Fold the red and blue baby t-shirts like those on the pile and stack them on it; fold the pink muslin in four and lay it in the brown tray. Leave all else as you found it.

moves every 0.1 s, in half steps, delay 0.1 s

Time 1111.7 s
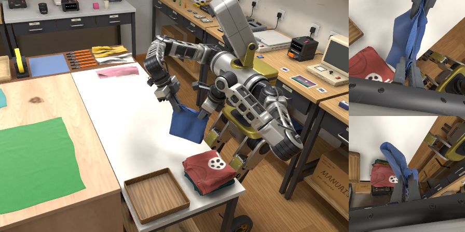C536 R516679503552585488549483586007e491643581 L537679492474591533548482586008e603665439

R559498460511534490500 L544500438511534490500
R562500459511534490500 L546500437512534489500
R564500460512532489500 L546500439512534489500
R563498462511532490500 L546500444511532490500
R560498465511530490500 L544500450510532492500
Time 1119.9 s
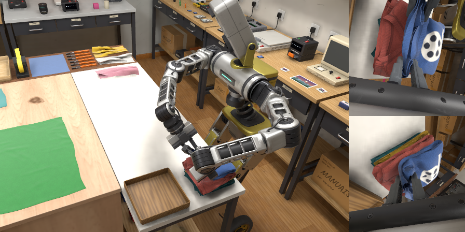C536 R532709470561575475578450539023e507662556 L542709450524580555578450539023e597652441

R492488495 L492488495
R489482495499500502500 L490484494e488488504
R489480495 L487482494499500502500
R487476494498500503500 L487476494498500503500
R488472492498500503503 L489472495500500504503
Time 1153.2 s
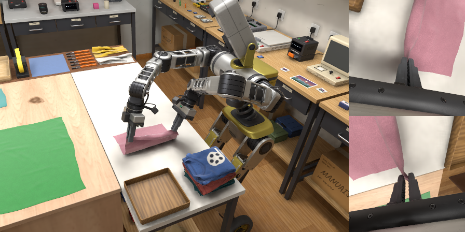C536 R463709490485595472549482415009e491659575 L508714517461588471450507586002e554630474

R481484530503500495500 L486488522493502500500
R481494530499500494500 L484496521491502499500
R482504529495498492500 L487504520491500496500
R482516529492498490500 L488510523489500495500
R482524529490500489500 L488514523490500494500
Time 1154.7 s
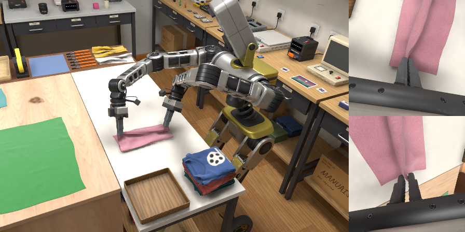C536 R449722512509589455544456422009e482672598 L499723533473581448454536581002e537639506

R489520517493500496500 L494514510494500494500e486534510
R490518515493500496500 L494514510494500494500e488532511
R491518513494500494500 L496512509493500496500e490530512
R494516510496500495500 L496512509495500497500e492524512
R497508505 L497506505497500498500e496514507
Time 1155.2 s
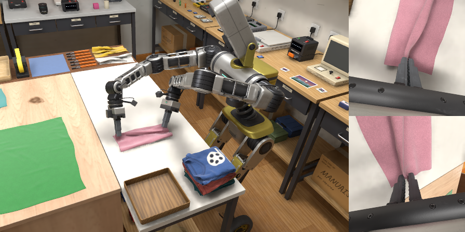C536 R447727516513586450542450424009e482676602 L497727536477580444456543579002e534647509

R499502502
hold
hold
hold
R497500505505500503500 L500502500504498500500
R495502508507502507500 L499504502510498499500e500510478
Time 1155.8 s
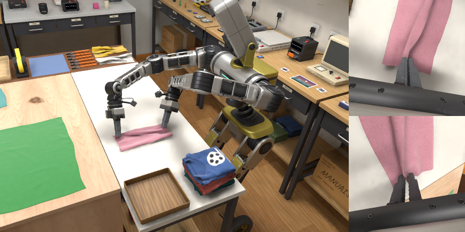C536 R446727517512587452543451424009e482676602 L497727536478580444455543579002e534648509

R495502508511502509500 L499504502512498500500
R494502510513502509500 L499502502513498501510
R496500507513502509500 L498500503517498504506
R497502505514502511503 L497500505518498505509
R497502505516500512500 L496502507519498503500
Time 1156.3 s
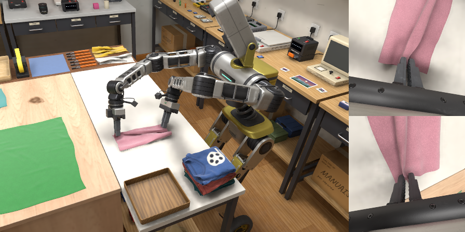C536 R445728519504592460544463419009e482674601 L497727537477586454454532583006e534649503

R497500505516500512507 L495502508521498504508
R497500505517502511500 L495500508520498506500
R498500506517502511500 L495500508520500506500
R497502508517500514500 L494502513521500504500
R496502507517500511500 L493502515522500507500
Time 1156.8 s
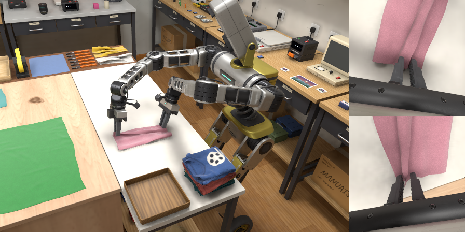C536 R444728520493597475547481414016e482670598 L495728539474592471452514586014e536649495

R495502508517500511500 L492502516522500507500
R495502508517500511500 L492502516520500506500
R496502509515500510500 L491502518518500505500
R495500511513500509500 L491500518517500506500
R494500510511500509500 L491500518514500504500
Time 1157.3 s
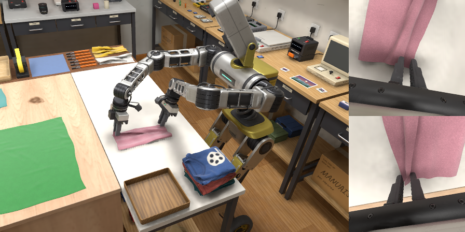C536 R443728523484598490548499412016e483667593 L493728544469594489451494587014e537652488

R494500510511500509500 L490500515512500503500
R492500512510500506500 L489500517509500504500
R495498511508500505500 L489498517508500503500
R494494513 L490494520503500502500
R493488515 L491488521500500504503
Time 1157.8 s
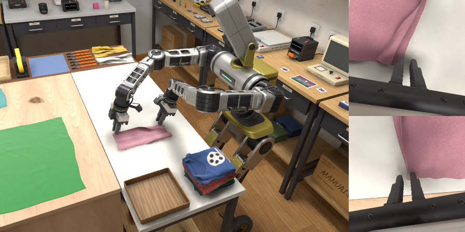C536 R441728526477597498548510413016e483666592 L490728548466594497451485586014e537654487

R494482513 L494484517497500505500
R497478508500500500503 L495480508497498505500
R498476503 L498476503496498502500
R502474501497500498500 L500474500493500500503
R504472500 L501472498492500502500
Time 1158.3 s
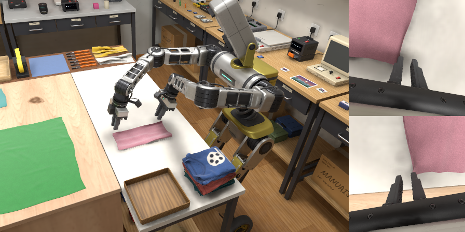C536 R440722528478597498548509413019e483662595 L489722551463593493451487586020e537651491

R506472499497500498500 L502474497493500500500
R505484496 L502484497496500500500
R501494498
hold
L500500500
L501500498500500500506
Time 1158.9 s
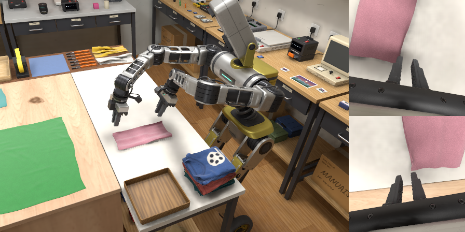C536 R441718528478598496548507412019e483661596 L489718551463592490451489587020e537648492

R503500499498492499500 L502500494
R503498499497486498503 L506500487498500499507
R504498500495482497500 L508502484
R506496502496478495500 L507502481498502496509
R507496500496474495500 L509502479
